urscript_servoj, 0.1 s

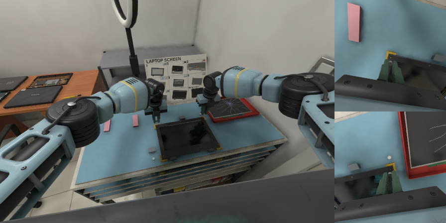R joints 98 31 -114 60 102 -69 23, 580 -294 71, 0 0 -100, 8 -100 0, 11. L joints 91 -7 -103 40 -86 77 -128, 557 -16 70, 0 1 -100, 8 -100 -1, 11. Torso joints 511. Base. Head -8 45. Camera 102 -11 588, 70 -10 -71, -14 -99 0
servoj([1.7149, 0.5406, -1.9868, 1.0502, 1.7785, -1.1958, 0.3982]) # right
rq_move(230) # right
servoj([1.5902, -0.1265, -1.7987, 0.6901, -1.5019, 1.3366, -2.2368]) # left
rq_move(230) # left
set_torso([0.511])
set_base([0.000, 0.000, 0.0000])
set_head([-0.1405, 0.7843])

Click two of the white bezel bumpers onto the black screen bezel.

servoj([1.7155, 0.5409, -1.9874, 1.0511, 1.7777, -1.1955, 0.3994]) # right
rq_move(255) # right
servoj([1.5892, -0.1325, -1.7975, 0.6772, -1.4992, 1.3405, -2.2441]) # left
rq_move(255) # left
set_base([0.000, 0.000, -0.0001])
set_head([-0.1430, 0.7853])
